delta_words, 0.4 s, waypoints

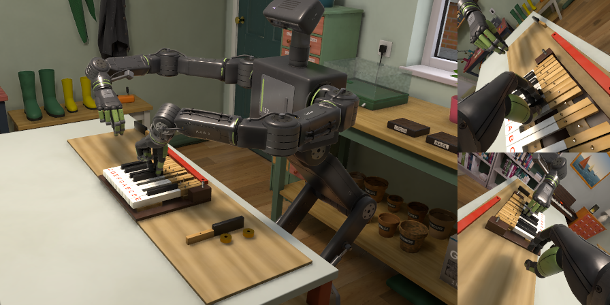R -342 555 1438, 11 98 -17, 45 -20 -87, 19, tips 15 30 124, 24 63 125, 7 64 125, -10 40 66, -22 39 59. L -191 603 1256, -2 100 1, 55 2 -84, 7, tips 16 -35 124, 24 -57 125, 6 -58 125, -10 -43 56, -22 -42 51. Base. Camera 675, 1 40 92, 100 -4 0

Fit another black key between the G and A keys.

R right 0 open 1t500500500i500500500m500499500r500500500l501500499 L right 0 open 6t500502500i500497500m500497500r500500500l501501501 B500500500
